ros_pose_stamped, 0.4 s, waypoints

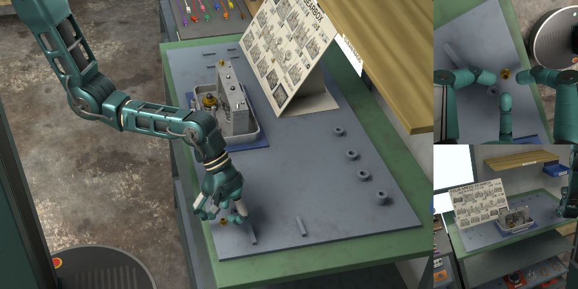R 436 -266 898, 0 0 -100, -61 79 0, 33, tips 0 -24 136, 22 13 136, -21 12 136. Base. Camera 258 -1169 1941, 13 73 -66, 98 -19 -1
pose: {position: {x: 0.4359, y: -0.2663, z: 0.8976}, orientation: {x: -0.325, y: 0.946, z: 0.002, w: 0.000}}
gripper: {position: 0.0327}
thumb: {thumb_x: 0.0000, thumb_y: -0.0244, thumb_z: 0.1362}
index: {index_x: 0.0217, index_y: 0.0125, index_z: 0.1364}
middle: {middle_x: -0.0211, middle_y: 0.0122, middle_z: 0.1363}
base: {forward: 0.0000, left: 0.0000, turn_left: 0.000}

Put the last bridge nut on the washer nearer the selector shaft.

pose: {position: {x: 0.4370, y: -0.2656, z: 0.8884}, orientation: {x: -0.324, y: 0.946, z: 0.001, w: 0.000}}
gripper: {position: 0.0270}
thumb: {thumb_x: 0.0000, thumb_y: -0.0194, thumb_z: 0.1362}
index: {index_x: 0.0187, index_y: 0.0110, index_z: 0.1364}
middle: {middle_x: -0.0181, middle_y: 0.0107, middle_z: 0.1363}
base: {forward: -0.0001, left: 0.0000, turn_left: 0.000}
